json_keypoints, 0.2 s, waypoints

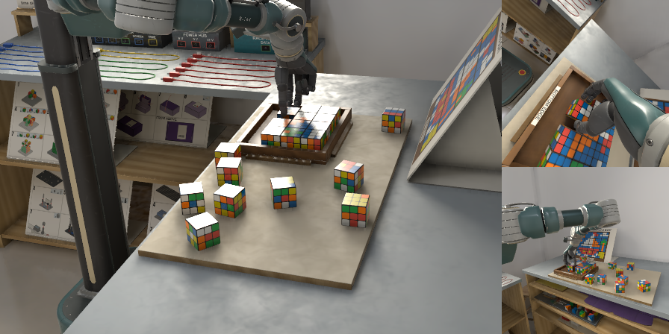R 471 -22 69, 0 -21 -98, -2 98 -21, 48, tips 15 15 125, 24 78 126, 6 78 126, -10 40 64, -22 39 59. Base. Camera 942 -1361 657, -35 82 -46, 93 36 -6
{"arm": {"points": [470.4, 3.5, 185.9, 471.4, -55.1, 75.8, 470.0, 11.5, 61.5], "thumb": [14.6, 15.3, 124.5], "index": [23.8, 78.4, 125.6], "middle": [6.5, 78.5, 125.6], "ring": [-10.0, 40.2, 63.5], "little": [-21.5, 39.0, 59.0]}, "base": [0.0, 0.0, 0.000]}

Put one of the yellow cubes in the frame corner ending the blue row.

{"arm": {"points": [470.7, 2.9, 185.9, 471.6, -62.9, 79.9, 470.2, 2.6, 61.1], "thumb": [14.8, 15.1, 124.5], "index": [23.8, 78.5, 125.6], "middle": [6.4, 77.8, 125.5], "ring": [-10.0, 40.2, 65.6], "little": [-21.2, 38.7, 58.9]}, "base": [0.0, -0.1, 0.000]}
